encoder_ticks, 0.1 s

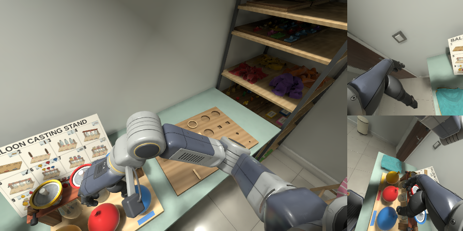R joints -4 59 -57 110 64 -89 2, 267 137 1124, -1 2 -100, -6 100 3, 56, tips 15 12 124, 24 82 126, 6 82 126, -10 40 66, -22 39 59. L joints 50 95 64 84 -54 -107 -68, 161 684 1245, 0 -1 -100, -60 -80 0, 96, tips 15 12 123, 21 -106 124, 4 -106 125, -13 -107 122, -28 -104 102. Torso joints 683. Base. Camera 114 -8 1547, 71 -10 -70, -13 -99 0
2008,2715,1396,3305,2779,1032,2076,56,15,12,124,24,82,126,6,82,126,-10,40,66,-22,39,59,2617,3129,2775,3006,1432,830,1273,96,15,12,123,21,-106,124,4,-106,125,-13,-107,122,-28,-104,102,683,0,0,2048

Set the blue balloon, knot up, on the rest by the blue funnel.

1998,2727,1404,3300,2792,1026,2075,55,15,12,124,24,83,125,6,82,126,-10,40,65,-21,39,60,2617,3129,2775,3006,1432,830,1273,96,15,12,123,21,-106,124,4,-106,125,-13,-107,122,-28,-104,102,683,0,0,2048
